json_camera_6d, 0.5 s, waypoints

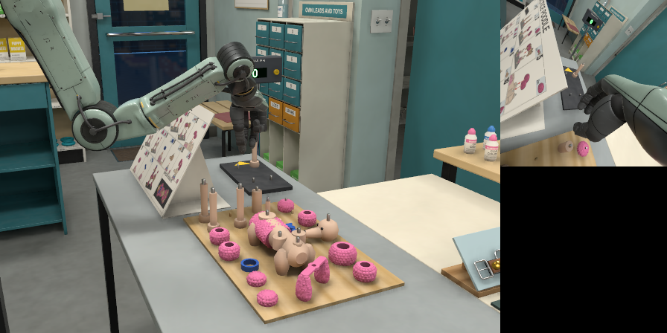R -13 -59 1334, 1 94 34, 29 -33 90, 29, tips 20 32 148, 31 80 150, 8 81 150, -14 48 80. Camera 1327, 0 -95 -32
{"arm": {"position": [-0.013, -0.059, 1.334], "rotation": [-0.957, -0.086, 0.275, 0.288, -0.329, 0.899], "gripper": 0.029, "thumb": [0.020, 0.032, 0.148], "index": [0.031, 0.080, 0.150], "middle": [0.008, 0.081, 0.150], "ring": [-0.014, 0.048, 0.080]}}

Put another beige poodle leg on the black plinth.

{"arm": {"position": [-0.022, -0.004, 1.225], "rotation": [-0.922, -0.124, 0.366, 0.386, -0.295, 0.874], "gripper": 0.029, "thumb": [0.020, 0.031, 0.149], "index": [0.030, 0.081, 0.150], "middle": [0.008, 0.081, 0.150], "ring": [-0.013, 0.048, 0.080]}}
